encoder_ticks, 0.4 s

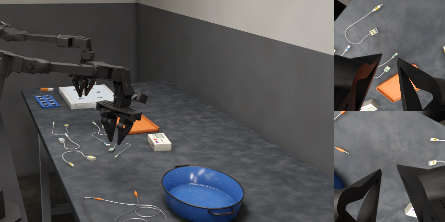R joints 17 17 84 4 83 -17, 462 -333 121, -8 4 -100, -55 83 8, 30. L joints 29 27 66 0 90 -24, 480 238 128, -5 2 -100, 79 61 -3, 30. Camera 66 -1883 649, 33 91 -26, 94 -33 2
2242,2238,3005,2090,2992,1850,30,2375,2358,2800,2052,3066,1779,30

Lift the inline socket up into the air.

2340,2382,2843,2086,3008,1847,31,2370,2430,2746,2052,3046,1626,31
